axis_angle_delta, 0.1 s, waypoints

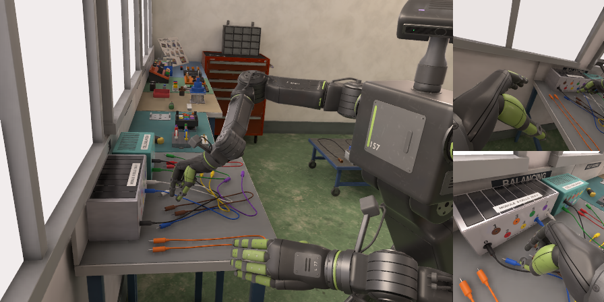R 581 -266 95, 43 13 -89, 30 -95 0, 6, tips 15 31 125, 15 62 126, 7 43 75, -10 40 66, -21 39 60. L 527 163 191, -2 -85 -53, -96 17 -23, 96, tips 15 12 123, 21 -106 124, 4 -106 125, -13 -107 122, -28 -104 102. Base. Camera 833 653 602, -37 -86 -36, -92 38 6

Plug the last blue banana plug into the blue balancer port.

right position: 0.4 0.7 -4.5; rotation: -0.03 0.06 1.00 1.0; thumb: 0.0 0.0 0.0; index: 0.0 0.0 0.0; middle: 0.0 0.0 0.0; little: 0.0 0.0 0.0
left position: 0.0 0.0 0.0
base: 0.0 0.0 0.0
